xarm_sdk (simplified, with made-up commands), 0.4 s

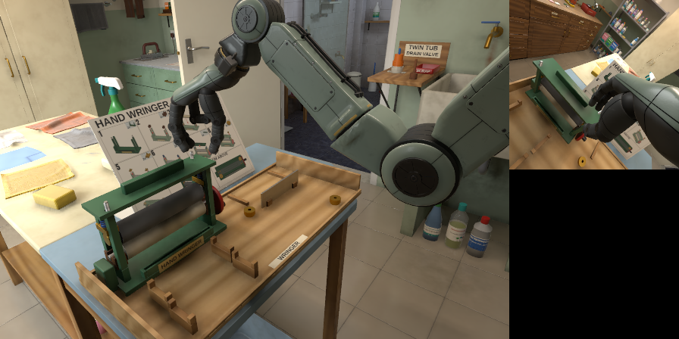R 532 -429 1025, 2 -1 -100, 83 -56 3, 41, tips 19 26 148, 31 86 150, 9 86 150, -14 49 80. Base. Camera 540 224 1282, -16 -88 -45, -98 20 -4
arm.set_servo_cartesian([532.5, -429.0, 1025.0, 178.5, -0.3, 55.8])
arm.set_gripper_position(303)
arm.move_thumb(19.1, 26.0, 148.4)
arm.move_index(30.5, 86.1, 150.1)
arm.move_middle(8.8, 86.3, 149.5)
arm.move_ring(-13.6, 48.8, 79.6)
base.move(0.0, 0.0, 0.0)

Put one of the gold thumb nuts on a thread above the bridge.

arm.set_servo_cartesian([418.8, -456.5, 989.7, 179.2, -0.5, 72.7])
arm.set_gripper_position(304)
arm.move_thumb(19.2, 26.0, 148.4)
arm.move_index(30.3, 86.2, 150.2)
arm.move_middle(8.7, 87.1, 149.5)
arm.move_ring(-13.5, 48.7, 79.4)
